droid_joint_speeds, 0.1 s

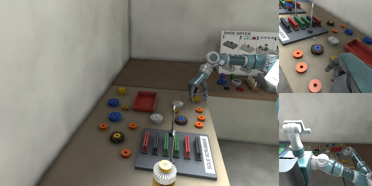R joints 110 115 -110 122 115 -64 -20, 317 -333 61, -17 33 -93, 88 47 1, 39, tips 15 9 124, 15 84 125, 6 43 74, -10 41 66, -22 39 59. Torso joints 591. Base. Camera 501 574 538, 12 -88 -45, -99 -14 1

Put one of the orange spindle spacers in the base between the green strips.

[-0.09, 0.04, -0.16, 0.11, -0.09, 0.22, -0.04, 0.67, 0.000, 0.015, 0.000, 0.000, -0.015, 0.000, 0.000, 0.000, 0.000, 0.000, 0.000, 0.000, 0.000, 0.000, 0.000, 0.000, 0.000, 0.000, 0.00]
